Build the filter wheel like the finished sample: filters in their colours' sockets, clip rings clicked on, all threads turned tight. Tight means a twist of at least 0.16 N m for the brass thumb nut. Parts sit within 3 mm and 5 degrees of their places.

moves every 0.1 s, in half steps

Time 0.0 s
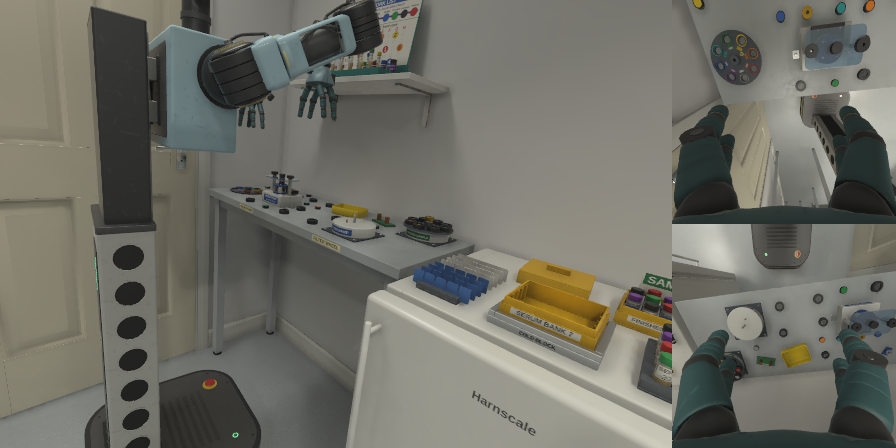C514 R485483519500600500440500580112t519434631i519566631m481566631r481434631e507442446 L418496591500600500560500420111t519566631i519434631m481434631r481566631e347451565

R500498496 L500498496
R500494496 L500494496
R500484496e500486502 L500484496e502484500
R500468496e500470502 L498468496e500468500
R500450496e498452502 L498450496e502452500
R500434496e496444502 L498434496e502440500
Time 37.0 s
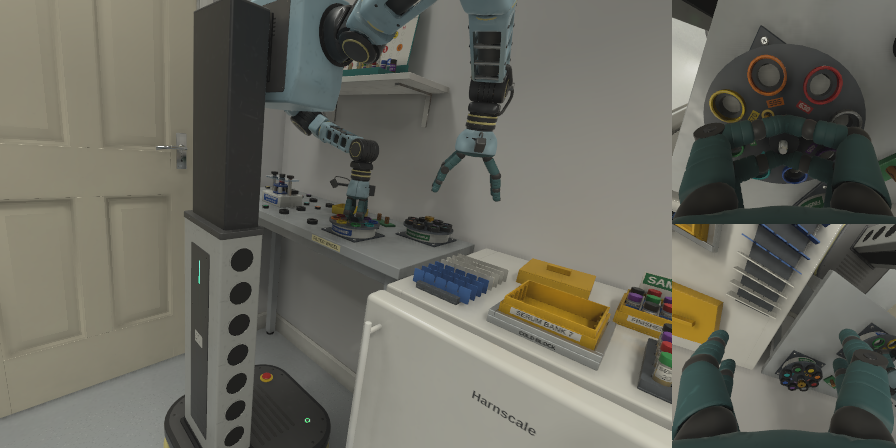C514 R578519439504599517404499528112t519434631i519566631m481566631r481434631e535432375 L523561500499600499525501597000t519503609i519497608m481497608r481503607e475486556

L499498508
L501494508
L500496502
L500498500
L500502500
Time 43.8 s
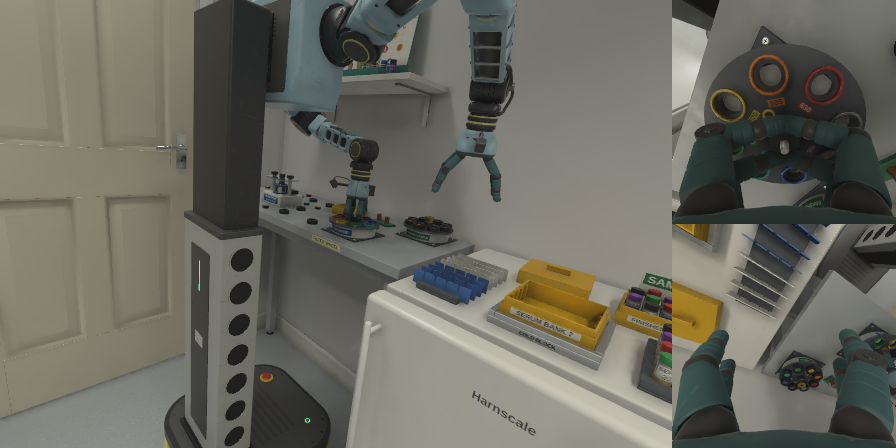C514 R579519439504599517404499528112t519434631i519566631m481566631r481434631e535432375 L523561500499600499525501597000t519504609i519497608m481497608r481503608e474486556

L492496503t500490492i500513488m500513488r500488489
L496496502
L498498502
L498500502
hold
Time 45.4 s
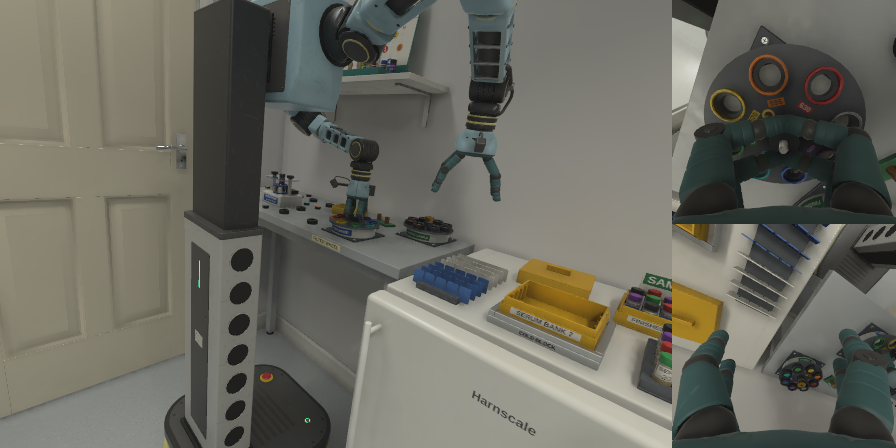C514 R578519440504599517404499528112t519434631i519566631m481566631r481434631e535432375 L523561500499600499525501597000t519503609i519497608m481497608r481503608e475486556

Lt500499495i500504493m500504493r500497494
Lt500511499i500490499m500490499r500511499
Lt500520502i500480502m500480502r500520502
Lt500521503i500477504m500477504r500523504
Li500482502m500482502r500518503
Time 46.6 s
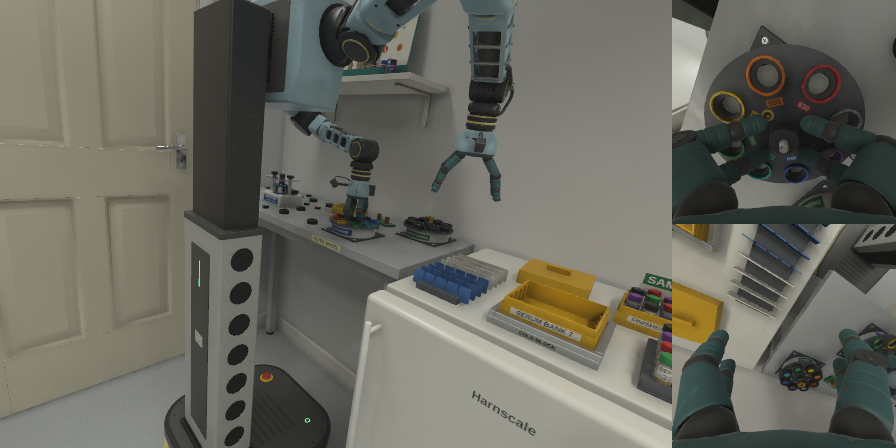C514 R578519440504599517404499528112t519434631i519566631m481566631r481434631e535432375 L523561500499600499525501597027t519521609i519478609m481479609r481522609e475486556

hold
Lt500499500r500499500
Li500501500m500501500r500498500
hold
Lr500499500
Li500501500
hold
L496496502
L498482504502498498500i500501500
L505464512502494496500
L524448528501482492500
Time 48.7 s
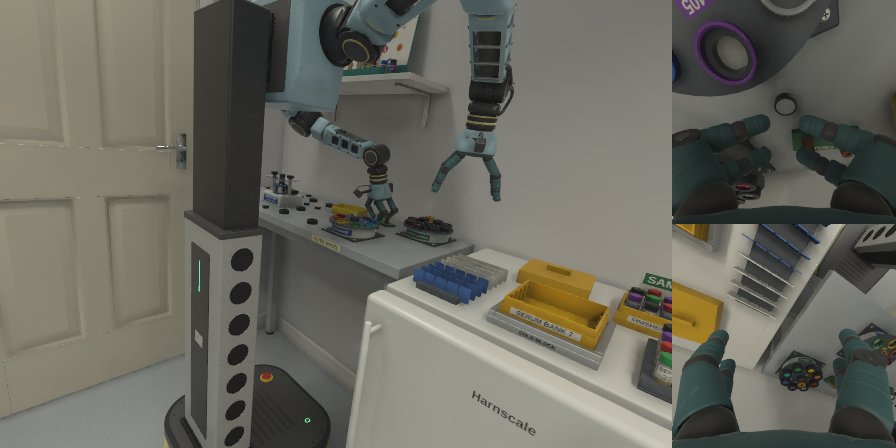C514 R578519440504599517404499528112t519434631i519566631m481566631r481434631e535432375 L548563524522597509463500593024t519520609i519480609m481480609r481520609e473487557

L500520504
hold
hold
hold
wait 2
L498506498
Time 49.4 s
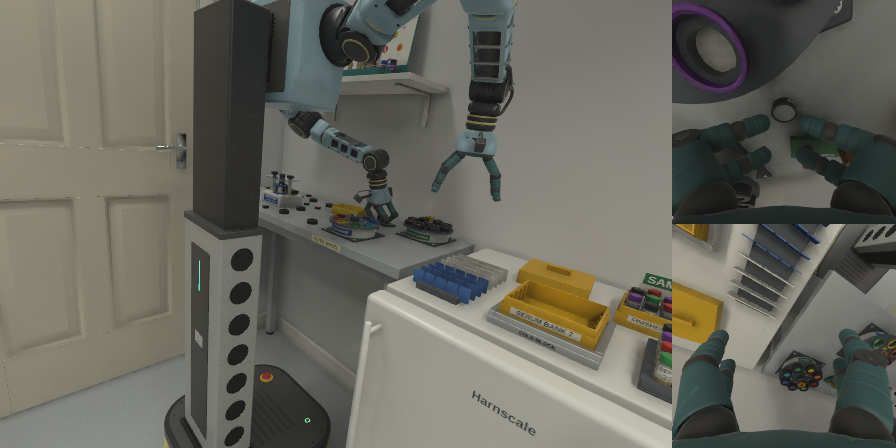C514 R578519440504599517404499528112t519434631i519566631m481566631r481434631e535432375 L549567525524597510461500592024t519520609i519480609m481480609r481520609e473488556

L498512498
L496512498
hold
hold
hold
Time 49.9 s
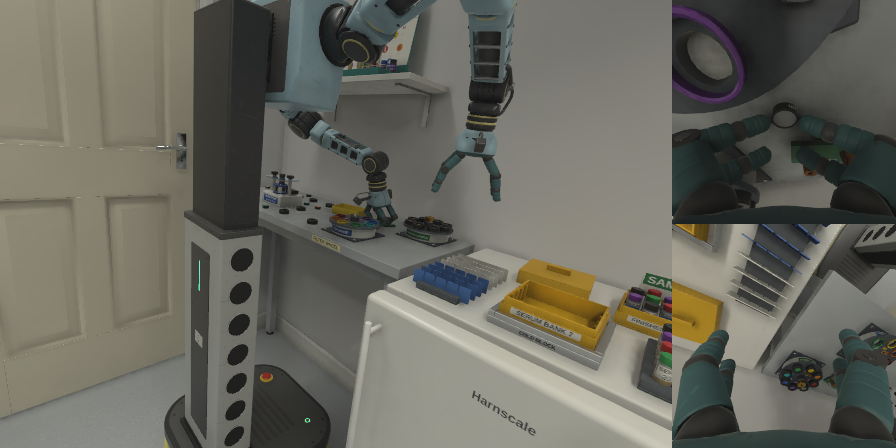C514 R578519440504599517404499528112t519434631i519566631m481566631r481434631e535432375 L548568525524597510461500592024t519520609i519480609m481480609r481520609e473489555

hold
Lt500490500i500505500m500510500r500490500
hold
Lt500495500i500505500m500505500r500495500
Li500501500m500502500r500498500
Lt500498497i500505496m500503497r500497497
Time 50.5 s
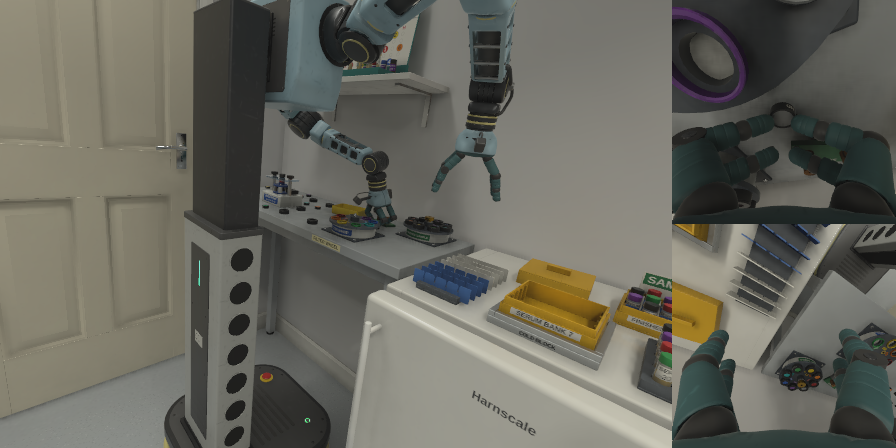C514 R578519440504599517404499528112t519434631i519566631m481566631r481434631e535432375 L548568525524597510461500592013t519514609i519484609m481487609r481512609e473489555

Lt500496498m500504497r500496497
L498496500t500495498i500506497m500505497r500495497
L496486500t500495498i500507497r500496498
L492468501t500495497i500508496m500503498r500497498
L484446499t500496497i500507496m500501500r500499500e494480531
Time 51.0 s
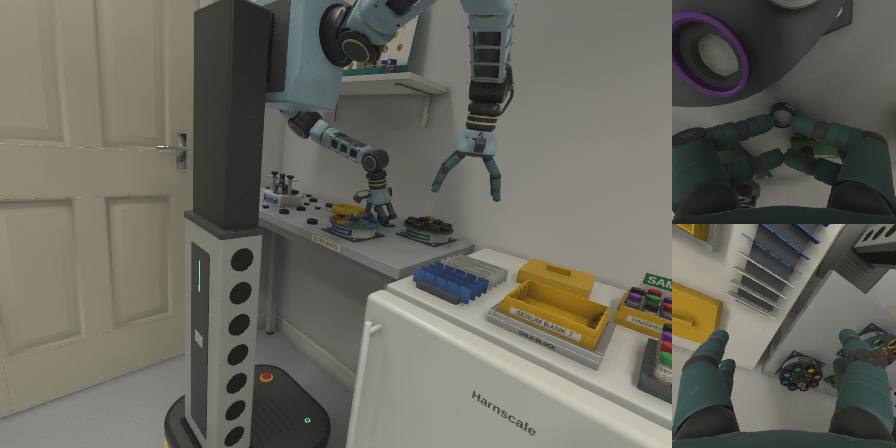C514 R578519440504599517404499528112t519434631i519566631m481566631r481434631e535432375 L548566525524597510460500592013t519513609i519483610m481493606r481507606e472488556

L463428493e486476545
L436416481i500508495
L413428469t500495497i500509495m500502499r500498499
L402454458t500494496i500511493m500503498r500497498
L410486457500500500500t500493495i500512492m500504497r500496497
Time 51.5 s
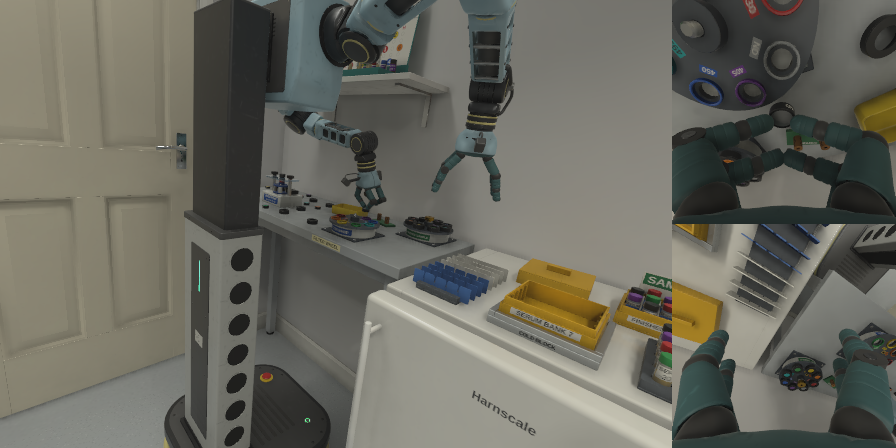C514 R578519440504599517404499528112t519434631i519566631m481566631r481434631e535432375 L535553520524596510461500592013t519513609i519483610m481493606r481506606e467485565

L431510463t500492495i500513492m500504497r500496497
L454518474t500492494i500514490m500505496r500495496
Lt500493495i500512492m500503498r500497498
Lt500495497i500509494m500499500r500501500
Lt500496498i500508496m500498501r500502501
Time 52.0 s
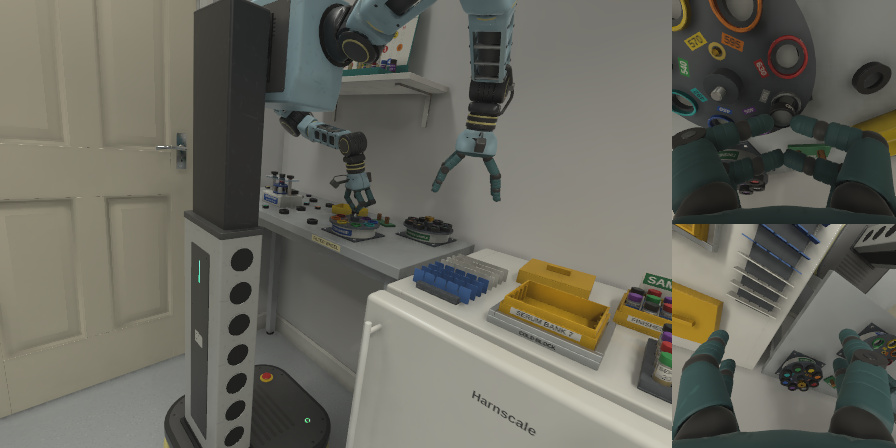C514 R578519440504599517404499528112t519434631i519566631m481566631r481434631e535432375 L528556516524596510461500592013t519513609i519483610m481493605r481507606e464488566

hold
L496500500
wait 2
L494500502
L492502505
L492504505
L494506502
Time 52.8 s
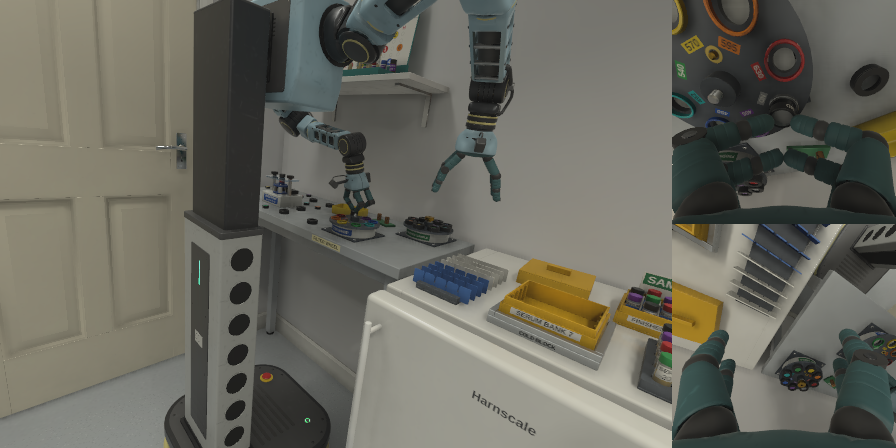C514 R578519440504599517404499528112t519434631i519566631m481566631r481434631e535432375 L528556517524597510461500592013t519513610i519484610m481492606r481508606e463488566

L496510502
L496512500
L498512500
L498512500
L498514500t500495497i500509494m500501499r500499499
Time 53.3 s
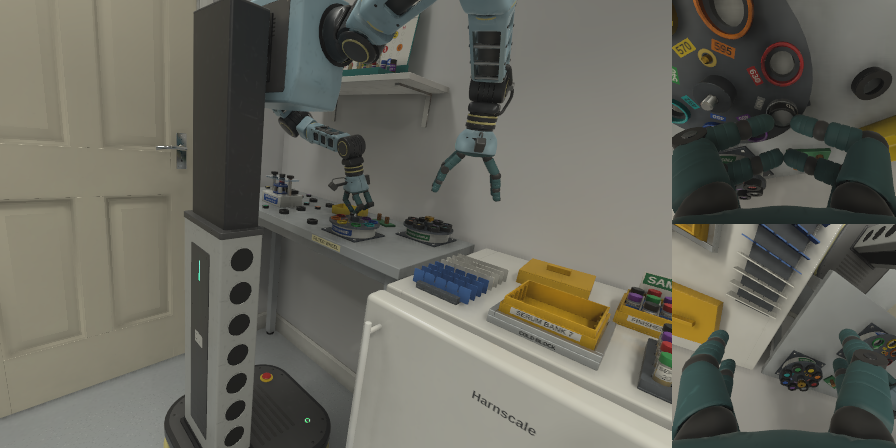C514 R578519440504599517404499528112t519434631i519566631m481566631r481434631e535432375 L527558517524597510461500592013t519513609i519484610m481492606r481508606e463488566

L498514502t500494496i500510493m500502498r500497498
L498512502t500493496i500511493m500504498r500496498
Lt500492495i500512492m500504497r500496497
L498506502i500513492m500505497r500496497
L498504500t500491495r500496497
L498502500
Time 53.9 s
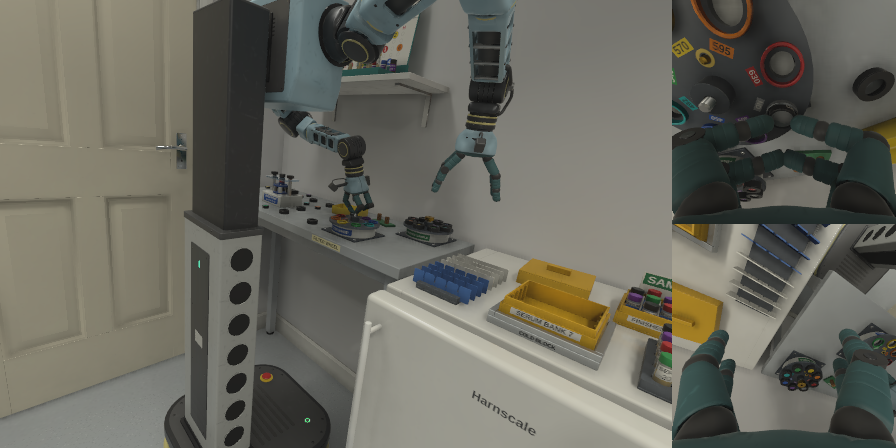C514 R578519440504599517404499528112t519434631i519566631m481566631r481434631e536432375 L527558517523597510461500592013t519513609i519483609m481494605r481506605e463489565

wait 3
L496500500t500495497i500507496m500502498r500498498
L496498502t500500499i500500499m500500499r500499500
L491488511t500502500i500498500m500498500r500502500
L484476525t500505500i500495500m500496500r500504500
L472466550t500507500i500493500m500490501r500510501
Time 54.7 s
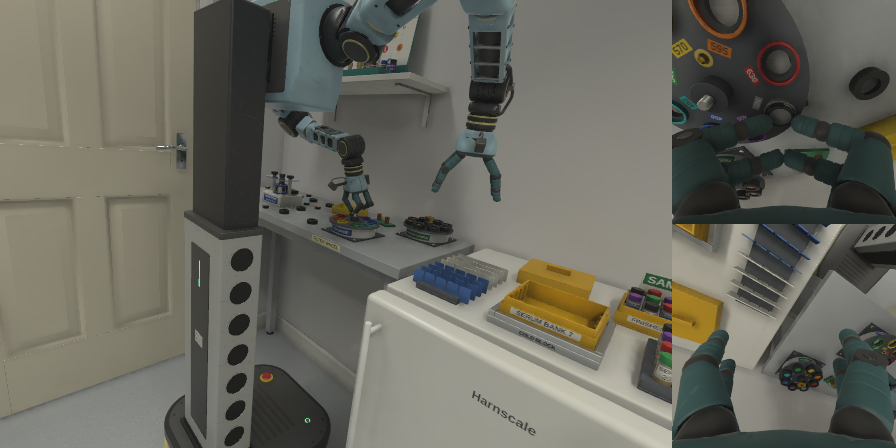C514 R578519439504599517404499528112t519434631i519566631m481566631r481434631e535432375 L527557518524597510461500592017t519515609i519481609m481492605r481508605e462488567

L458464576t500505500i500495500m500490502r500511502
L446468601i500501500m500491503r500509503e427458570
L437476615r500506503e413452571
L434488624m500497502
L432500626
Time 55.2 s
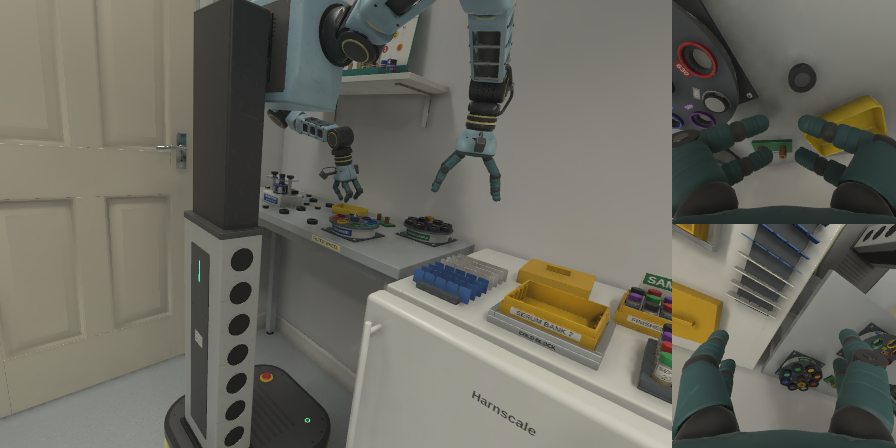C514 R578519440504598517404499528112t519434631i519566631m481566631r481434631e535432375 L518552536524596510461500592024t519520609i519480609m481481608r481519608e448481579

L430510626
L430520626m500499501
L432530624
L434538622
L439544613
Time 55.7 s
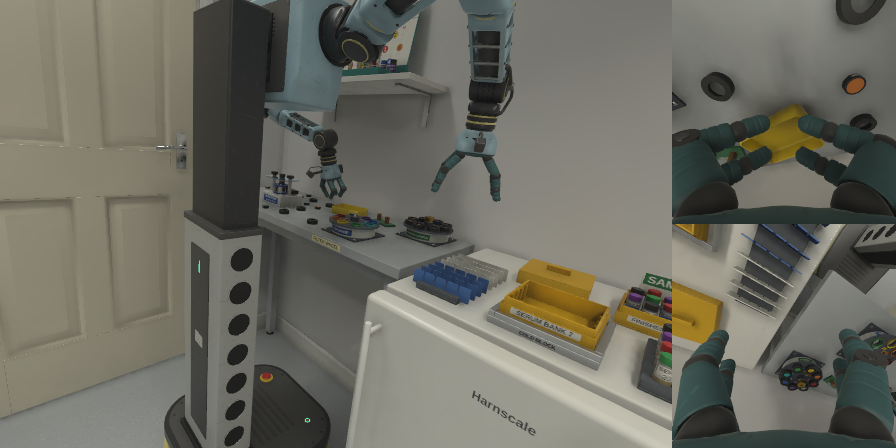C514 R578519440504598517404499528112t519434631i519566631m481566631r481434631e535432375 L505556560524597510461500592023t519520609i519480609m481480609r481520609e428474586

L444548603
L455548582
L465546563
L477536542
L486528525
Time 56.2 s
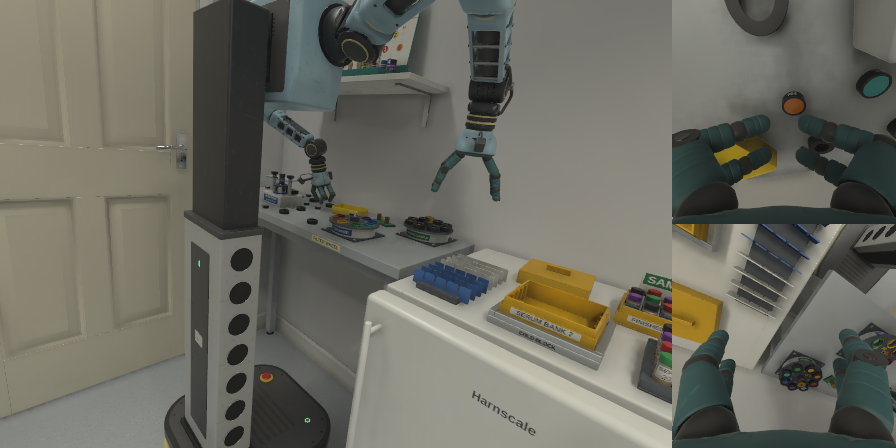C514 R578519440504599517404499528112t519434631i519566631m481566631r481434631e535432375 L497565576524597510461500592023t519520609i519480609m481480609r481520609e421472586

hold
L496508504
hold
hold
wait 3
L498506498
